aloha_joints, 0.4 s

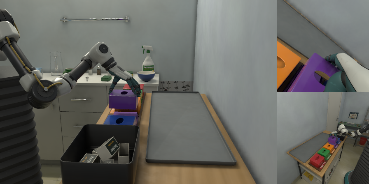R joints 8 34 112 6 -96 54, 436 -448 146, 0 0 -100, 65 -76 0, 96, tips 15 -20 119, 21 113 121, 4 111 123, -12 112 119, -28 102 104. Torso joints 399. Base. Camera -337 -1317 486, 68 68 -28, 71 -71 -1
[0.146, 0.601, 1.949, 0.096, -1.669, 0.943, 1.00, 0.015, -0.020, 0.119, 0.021, 0.113, 0.121, 0.004, 0.111, 0.123, -0.012, 0.112, 0.119, -0.028, 0.102, 0.104, 0.399, 0.000, 0.000, 0.000]

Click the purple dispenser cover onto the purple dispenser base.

[0.135, 0.645, 1.898, 0.212, -1.621, 0.994, 1.00, 0.011, 0.004, 0.124, 0.020, 0.091, 0.128, 0.005, 0.096, 0.126, -0.011, 0.106, 0.121, -0.028, 0.102, 0.104, 0.399, 0.000, 0.000, 0.000]
